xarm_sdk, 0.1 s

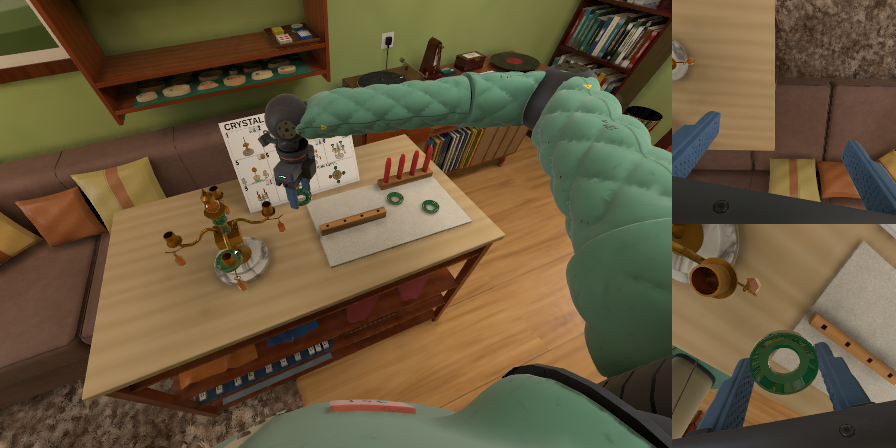R 639 -40 220, -1 2 -100, 86 -51 -2, 55. L 539 598 556, 0 0 -100, 0 100 0, 110. Base. Head -9 50. Camera 137 -65 706, 63 -8 -78, -16 -99 -3
right.set_servo_cartesian([639.1, -39.9, 220.1, -179.0, -0.6, 59.0])
right.set_gripper_position(426)
left.set_servo_cartesian([538.8, 598.0, 556.0, 179.9, -0.2, -179.9])
left.set_gripper_position(850)
base.move(0.0, 0.0, 0.0)
head.move(-9.3, 50.1)

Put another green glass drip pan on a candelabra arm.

right.set_servo_cartesian([640.3, 5.8, 242.2, -178.8, -1.1, 58.6])
right.set_gripper_position(350)
left.set_servo_cartesian([537.2, 599.5, 556.9, 180.0, -0.1, -179.7])
